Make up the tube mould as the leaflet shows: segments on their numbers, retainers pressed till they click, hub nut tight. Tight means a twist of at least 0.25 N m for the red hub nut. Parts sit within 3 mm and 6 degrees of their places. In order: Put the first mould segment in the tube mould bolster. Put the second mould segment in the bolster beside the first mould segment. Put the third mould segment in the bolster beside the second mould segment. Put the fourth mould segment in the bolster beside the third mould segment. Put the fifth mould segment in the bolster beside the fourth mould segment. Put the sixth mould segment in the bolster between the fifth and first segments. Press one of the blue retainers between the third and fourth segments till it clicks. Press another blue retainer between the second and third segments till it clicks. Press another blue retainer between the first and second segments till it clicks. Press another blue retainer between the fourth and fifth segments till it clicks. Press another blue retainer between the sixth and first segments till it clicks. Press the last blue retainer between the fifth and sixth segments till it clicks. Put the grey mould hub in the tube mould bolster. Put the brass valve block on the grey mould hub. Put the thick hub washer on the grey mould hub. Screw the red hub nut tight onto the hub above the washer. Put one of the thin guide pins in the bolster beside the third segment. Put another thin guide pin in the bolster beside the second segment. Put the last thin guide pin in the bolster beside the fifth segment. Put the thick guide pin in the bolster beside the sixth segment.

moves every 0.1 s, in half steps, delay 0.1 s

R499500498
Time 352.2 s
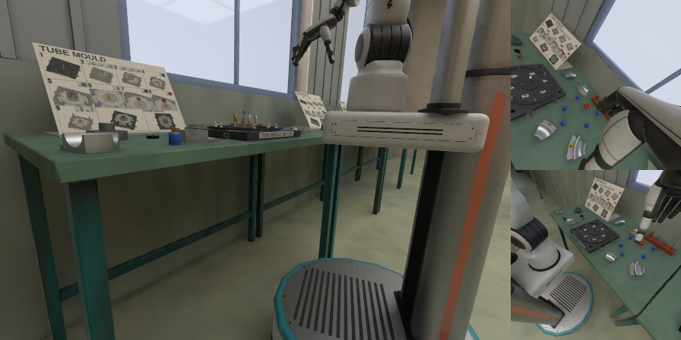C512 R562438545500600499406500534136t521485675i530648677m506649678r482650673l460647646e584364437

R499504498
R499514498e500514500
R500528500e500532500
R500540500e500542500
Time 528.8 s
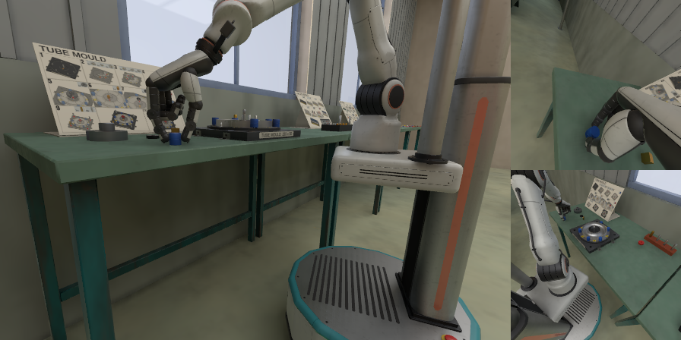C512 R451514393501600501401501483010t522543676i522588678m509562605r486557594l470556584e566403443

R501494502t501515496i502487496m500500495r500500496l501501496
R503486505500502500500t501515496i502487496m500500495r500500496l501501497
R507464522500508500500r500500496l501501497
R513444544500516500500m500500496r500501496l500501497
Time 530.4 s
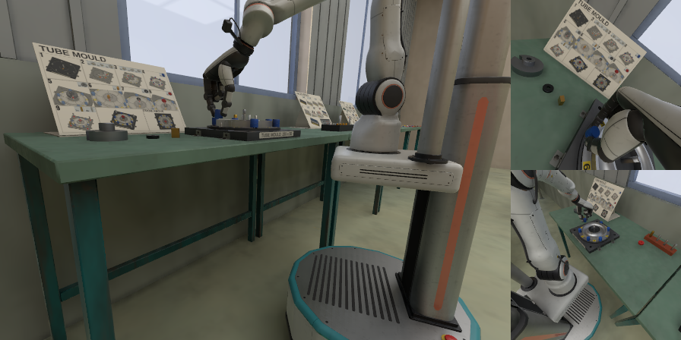C512 R468500455501600498420501560010t522544676i522586678m510564589r486560580l469560572e592395457

hold
hold
R501498502502500499500
hold
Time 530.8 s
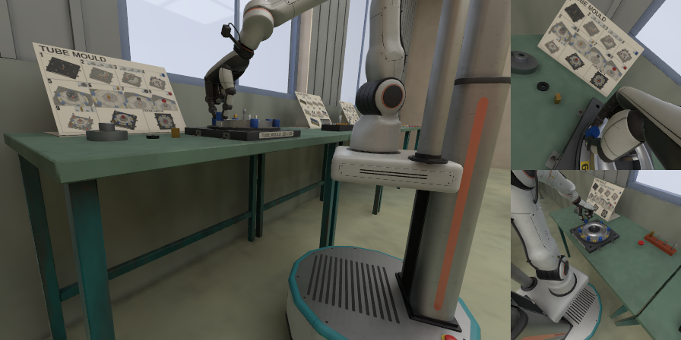C512 R468501456500600500422500562010t522544676i522586678m510564589r486560580l469560572e591395457

hold
R505500504
R507504507
R505506507
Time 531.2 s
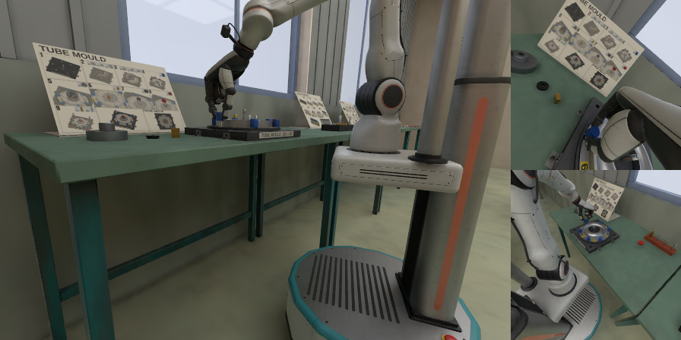C512 R468501456501600501422500562010t522544676i522586678m510564589r486560580l469560572e591395457

R502508503
R501508502
R501508502
hold
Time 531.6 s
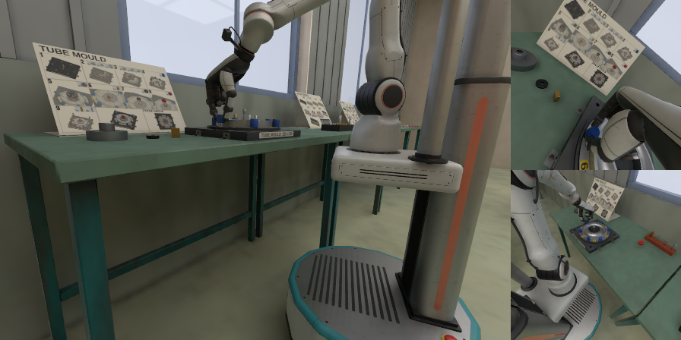C512 R469503457501600501422500562010t522544676i522586678m510564589r486560580l469560572e591395457

hold
hold
R503502501t502524493i503478492m499499501l500500501
R501506502t503533488i505469487
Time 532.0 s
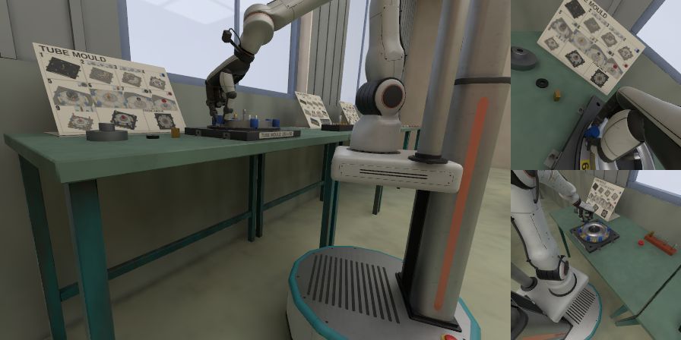C512 R469503457501600500422500562010t522544676i522586678m510564589r486560580l469560572e590395457

R501508502t504533488i506468487
R501510502t503534488m500501500r500501499l501500499
R501514502
R501516502
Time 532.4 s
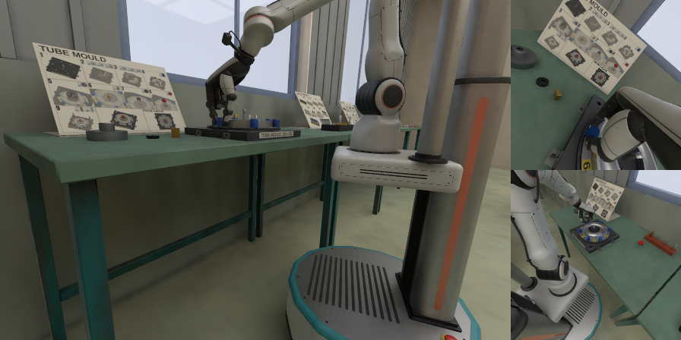C512 R469505457501600500422500562008t521545676i525586678m509564590r486561580l469560573e590395457

R501518502
Rt506534488m500500499
Rt505534487i502468486
hold
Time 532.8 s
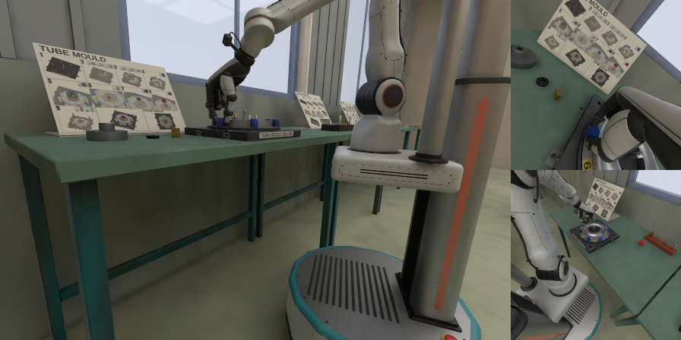C512 R469505457500600500422500562008t520545676i527585678m509564589r486561579l469560572e589395457

R502512503
R503502505
R503492505
R503490505
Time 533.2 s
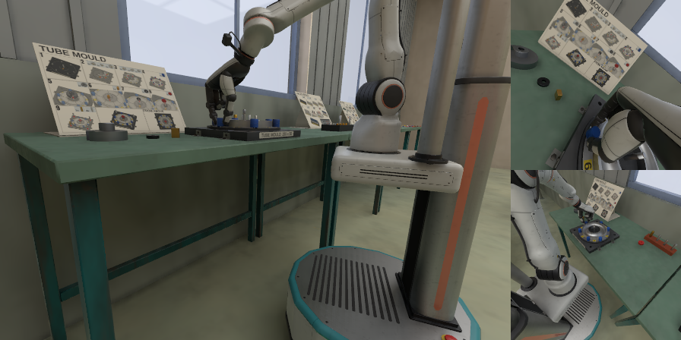C512 R469505456501600500421500562009t518545676i523585678m509564589r486561579l469560572e589395457

hold
hold
R502488503t502518495i502483494
R502484503t499500500i500499500
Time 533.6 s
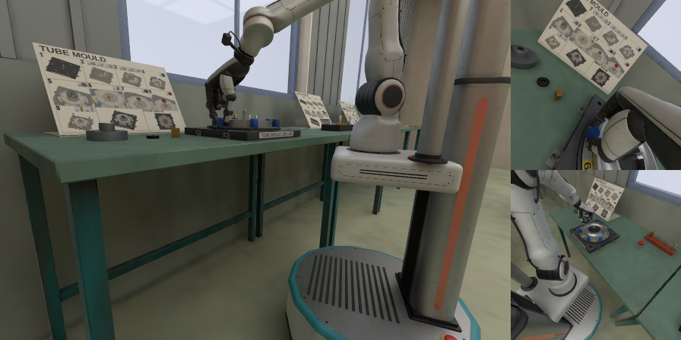C512 R469505457501600500421501562009t519545676i523585678m509564589r486561579l469560572e590395457

R502480503t500499500i500501500
R502472503t500499500i500501500
R503466501t501499499i500502499
R503462501t500498500i499502500
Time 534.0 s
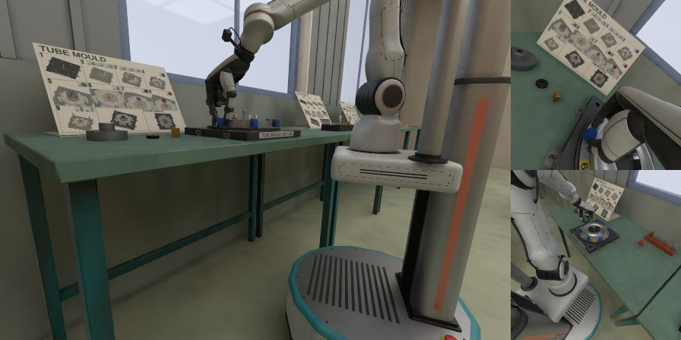C512 R469502457501600500422500562012t519542676i523587678m509564589r486561579l469560572e591395457

R503474501t501495500i499507500m500500503r500499502l500499502
Rt502496500i499507500m500498510r500497509l501497508
Rt502497500i499505500m500499507r500498506l501498505
Rm500499510r500499504l501498508
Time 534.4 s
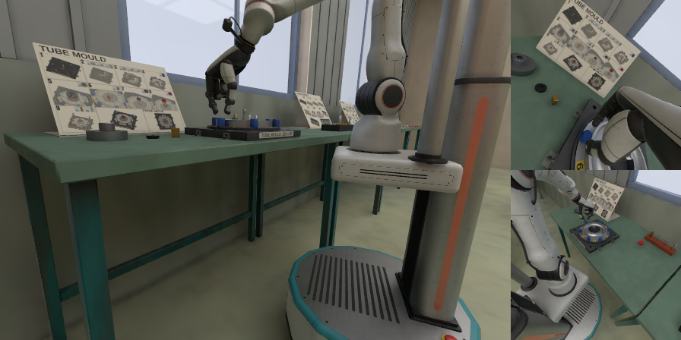C512 R469497457501600501422500562019t520538676i522593678m509563593r486559583l469558575e593395457

R501498502m500499508r500498505l501499506
Rr500497505
Ri500500501m500501501r499500502l500500501
Rt500494502i500508502m499501505r499502500
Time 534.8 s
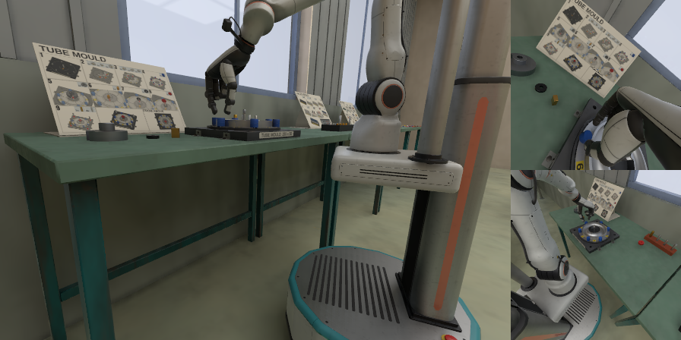C512 R469497457501600501422500562020t521537676i522596678m509561603r486556590l470556584e593395457

Rt500479504i502522503m498502527r500502501
Rt501466502i506538501m496538564r500501502l501500500
Rt501457497i506536498m498572565r500500503l501500501
Rt501468495i509528496m500573540
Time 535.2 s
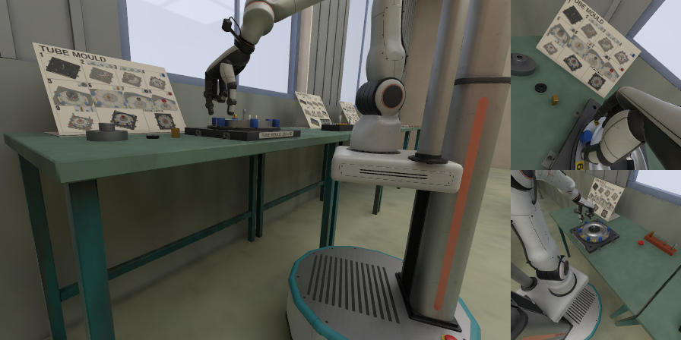C512 R469497457501600501422500562055t521517680i524620681m507567638r486558591l469556583e593395457

Rm503545511r500499502
Ri505507498m503523500
Rt500498500
hold
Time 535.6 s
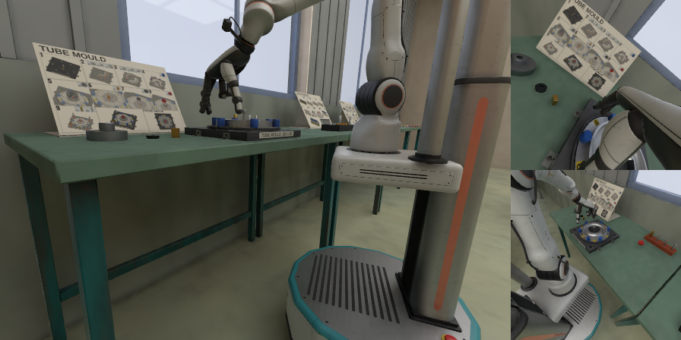C512 R469497457501600501422500562136t522485675i533647678m508643679r486557594l470556584e593395457

hold
Ri500503499
hold
R485496489500496500500t500505501i500496500m500494500
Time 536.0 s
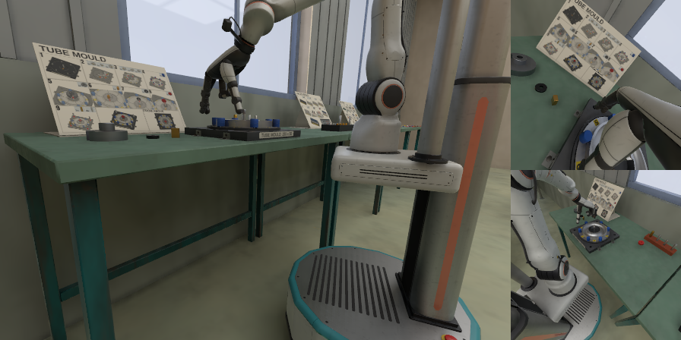C512 R469497457501600501422500562136t522484675i534646678m509649678r486557594l470556584e593395457

R453492467500488500500t500511501i500489500m500488500
R424492445500480500500t500512501m500487500
R403494433500476500500t500513500i500495498m500487500
R393496425498474501500t500512500i500494499m500487500
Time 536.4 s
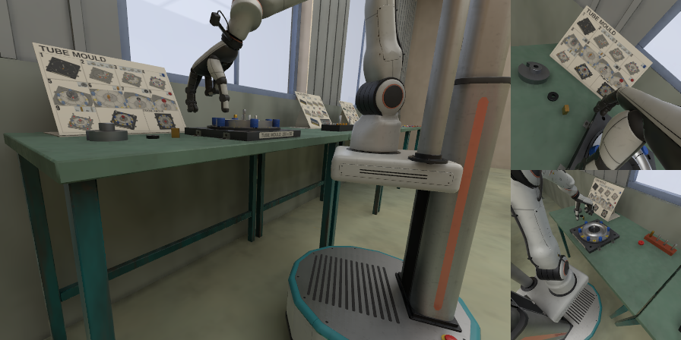C512 R457496448502600501415501553118t522496677i533635678m509636678r486557594l470556584e585396456

R391500422498474501500t500512500i500489500m500488500
R392500424498474504500t500513500i500488500m500488500
R392502424498472504500t500512500i500488500m500488500
R392504424498472504500t500511500i500488500m500488500
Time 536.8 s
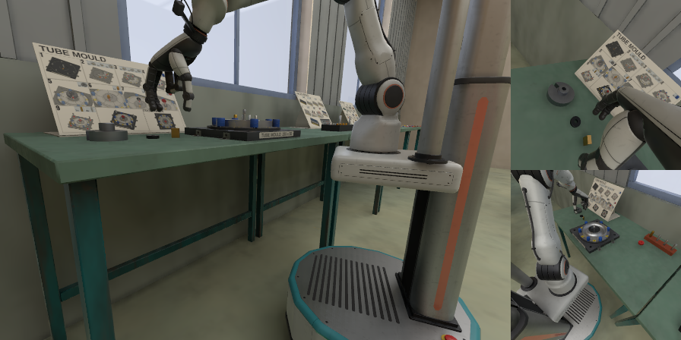C512 R433496431503600501407502536088t522512677i533623678m509620678r486557594l470556584e564403449

R393508425498474504500t500510500i500488500m500488500
R407514435497478507500t500509500i500488500m500495500
R425520447497482507500t500508500i500495500m500495500
R450516466496488505500t500502500i500496500m500497500
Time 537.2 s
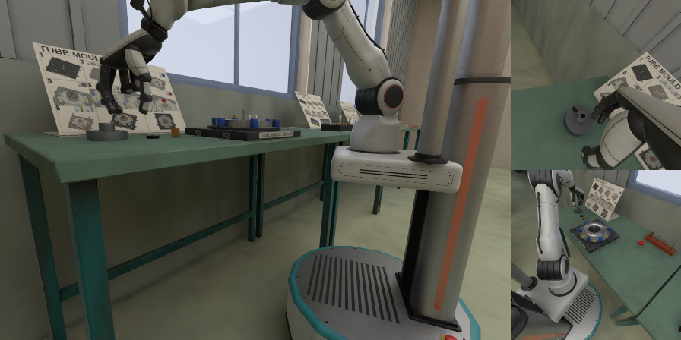C512 R411500415503600502402503518061t522525677i533607678m509608678r486557594l470556584e544417443

R478508486496494505500t500502500
Rt500505499i500495499m500497499r500500498l500500499
Rt499501500i500499500m500499500r500500499l500500501
Rt500505500i500497500m500497500r500500499l501500500
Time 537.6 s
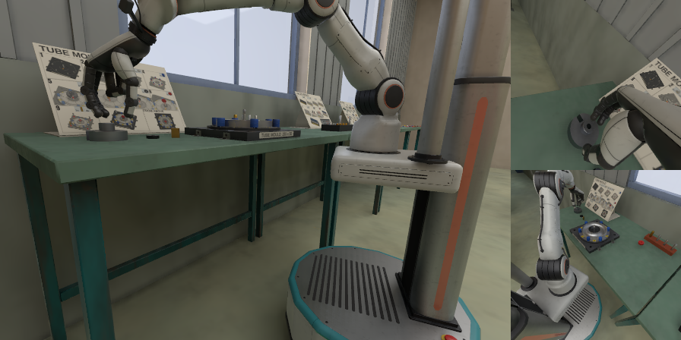C512 R406502412501600500401501513053t522530676i533603677m509604677r486557593l470556584e538422441

Rt500498501i500501501m500501501r500500501l501500501
hold
Rt500497500
hold
R493502500500498500500t500506500i500494500m500495500
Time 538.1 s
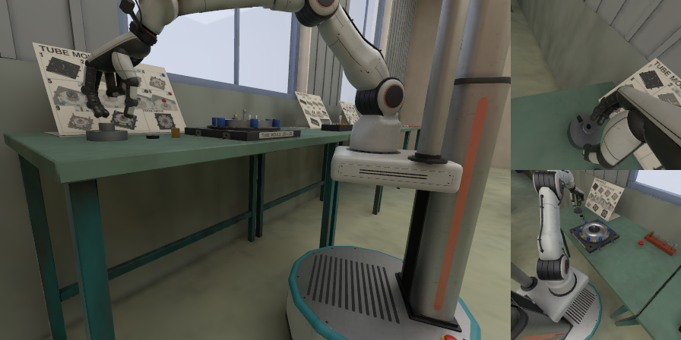C512 R406502412501600500401501513055t521528677i533604678m509605678r486557594l470556585e538422441

R477514494500494500500t500506500
R471528493502494499500i500493500m500495500
R482532495t500505500i500493500m500495500
R494524499499498503500i500493500m500495500
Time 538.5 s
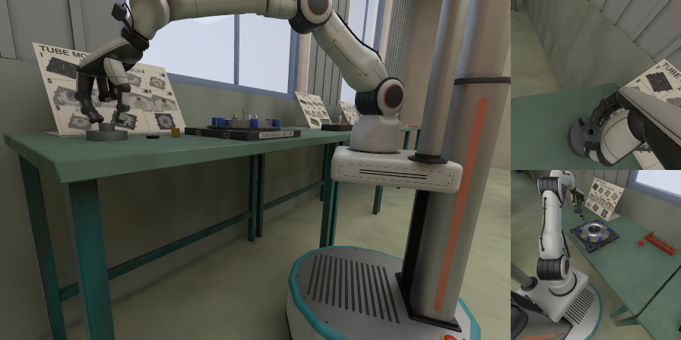C512 R401507411502600501401502510043t522534677i533597679m509599678r486557594l470556585e534427440

R500516500t500505500i500493500m500495500
R501510502t500505500i500493500m500495500
Rt500505500i500493500m500495500
Rt500500499i500499499m500495500
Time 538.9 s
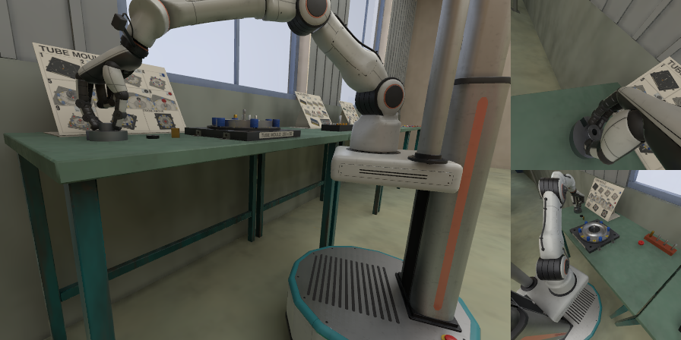C512 R401510410501600501400501509031t522538677i534589679m509592678r486557594l470556585e533428440

Rt500500499m500495500
Rt500503499i500496499m500499500
Rt501516497i499489498m500495497r500500498l500500498
Rt502528493i498484496m500489495r500500496l500500496
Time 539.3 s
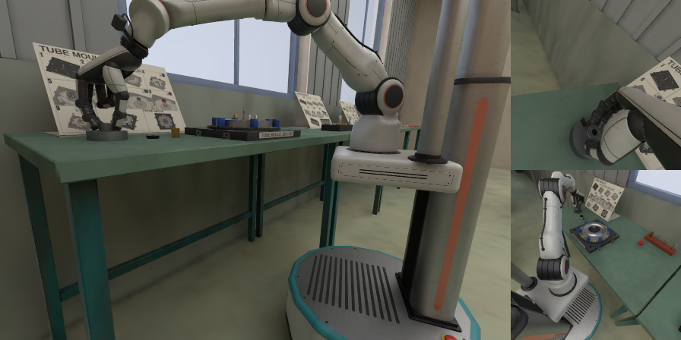C512 R401510410501600500400501509030t522538677i534588679m509589678r486557594l470556585e533428440

Rt503537488i497480493m499484493r500500496l501500496
Rr500500496l501501496
Rr500500496l501501496
Rt504536488r500501496
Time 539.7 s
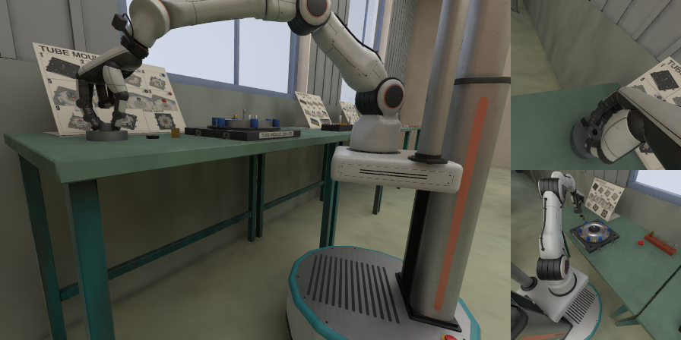C512 R401510410501600500400501509025t521541676i535586678m508589678r486557589l470557580e533428440

Rm500484493r500501496l500501497
R502498503r500501496l500501497
R502496503
R502490503r499501497l500501497
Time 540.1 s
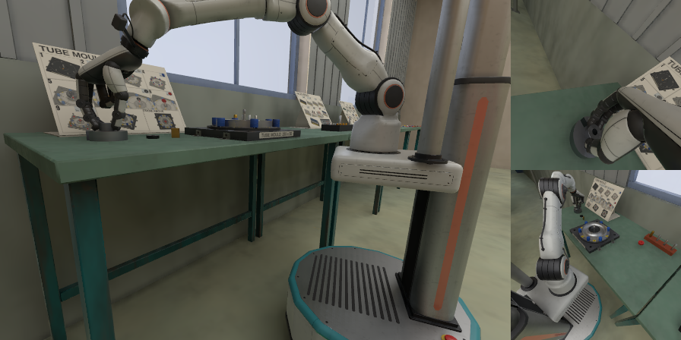C512 R401510410501600500400501509025t522541677i536586678m509589678r486558583l470558575e533428440

R502484503
R510462508500498500500r499502498l500501498
R520430515500492500500
R539404529499482503500
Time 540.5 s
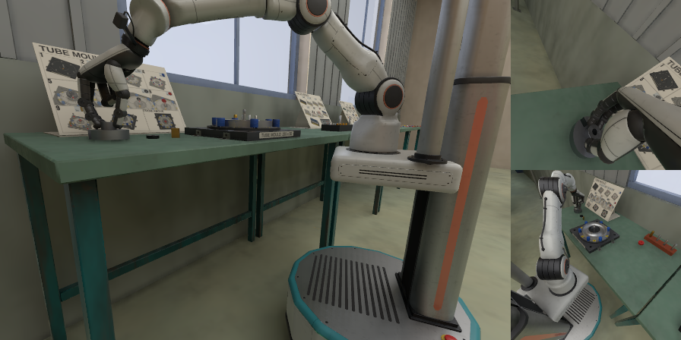C512 R402507411502600501400502508025t522541677i536586678m509589678r486559581l469559573e534427440

R563400549499470503500r500502498
R580418564500462500500
R584436566499460498500
R583452564499460498500
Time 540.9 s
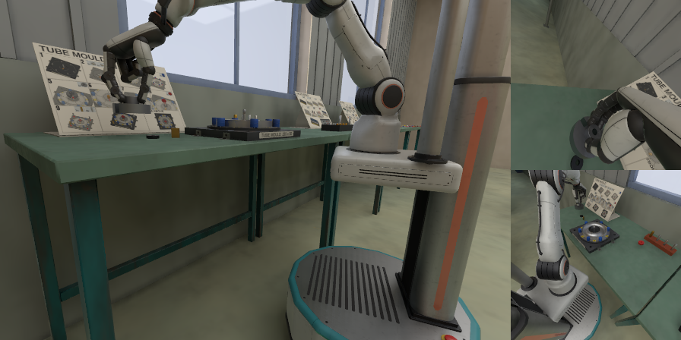C512 R416491422500600501401500485025t522541677i536586678m509589678r486561579l469559572e547413449

R580460564499462498500
R580462564499462498500
R581468561498460497500
R584470566498458497500
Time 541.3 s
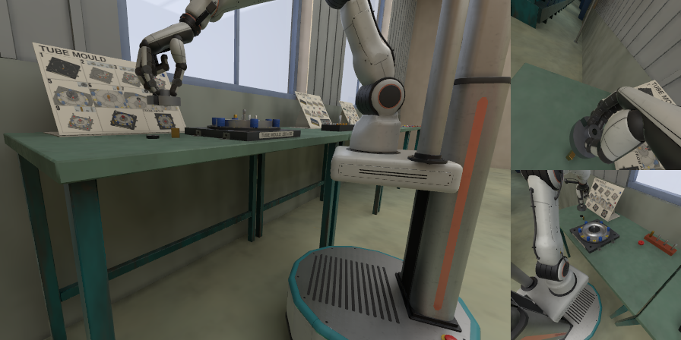C512 R433485436499600501410500456025t522541677i536586678m509589678r486561579l469559572e562403457

R588472568499458498500
R592474570501456497500
R598476576499452496500
R600480579499450496500
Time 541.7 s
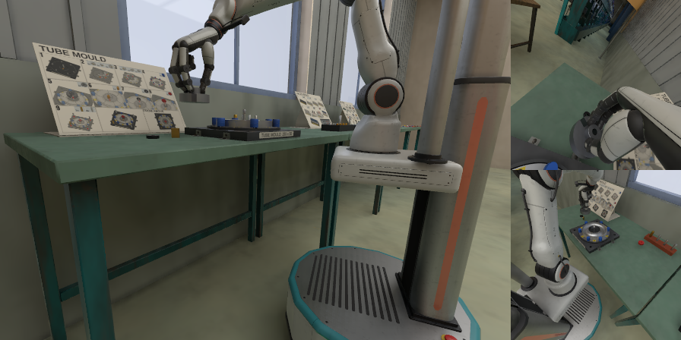C512 R452481451498600501429499430025t522541677i536586678m509589678r486561579l469559572e573399462

R604482581499450496500
R605486579500450493500
R604492581500450493500
R593502572500454493500
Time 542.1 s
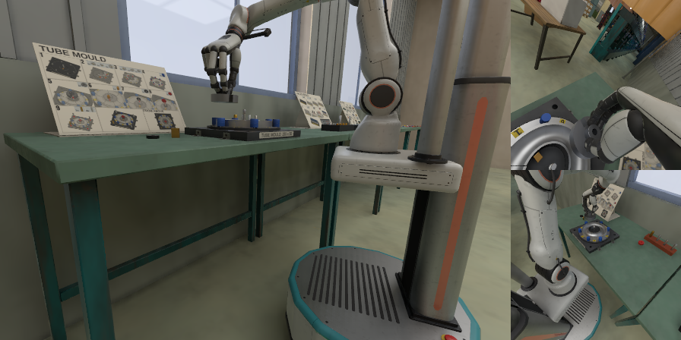C512 R474480468498600500460499408025t522541677i536586678m509589678r486561579l469559572e580397466

R573512557500464493500
R548514535500476493500
R523506516
hold
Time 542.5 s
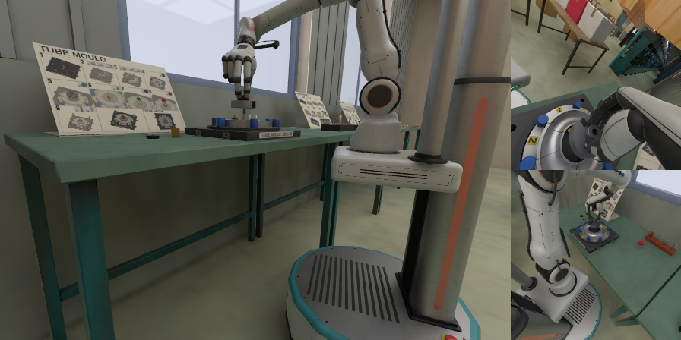C512 R488484479499600499482499402025t522541677i536586678m509589678r486561579l469559572e580397469

hold
hold
hold
R502490499500498500500
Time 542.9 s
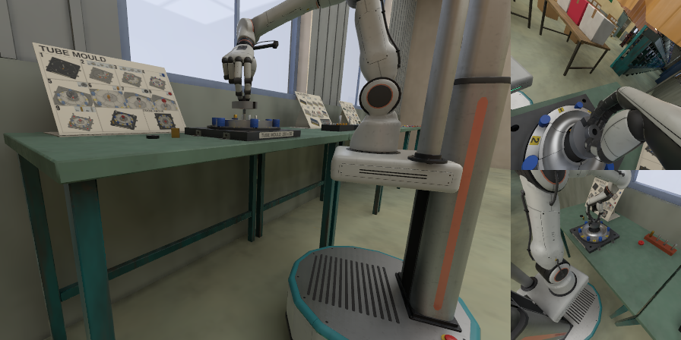C512 R488484479501600499483499402025t522541677i536586678m509589678r486561579l469559572e579397469

hold
R503494501
R504500499
R503504501
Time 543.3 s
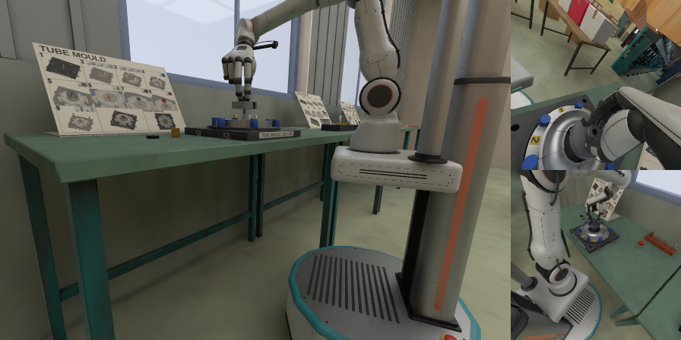C512 R488484479501600499483499401025t522541677i536586678m509589678r486561579l469559572e579397469

R502504499
hold
hold
R503490501
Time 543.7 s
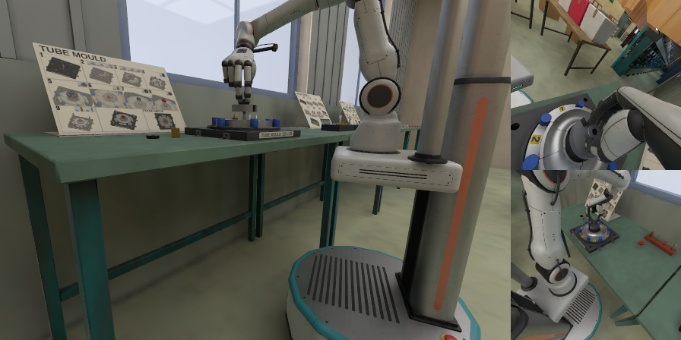C512 R488486479501600499483499401025t522541677i536586678m509589678r486561579l469559572e578398469

hold
R503494501
R503506501
R503520501
R503530501
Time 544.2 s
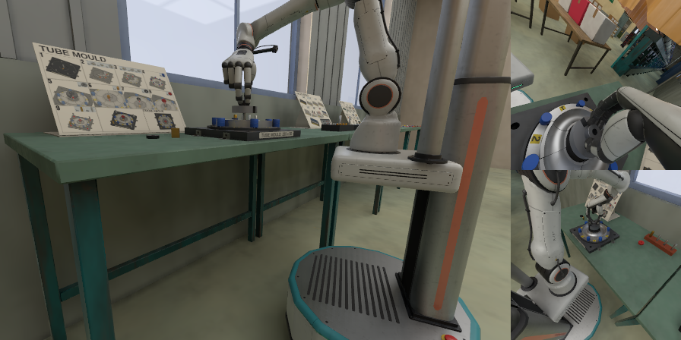C512 R488489479501600499483499401025t522541677i536586678m509589678r486561579l469559572e578398469

R502532499
R502530499
R501522502
R503514501
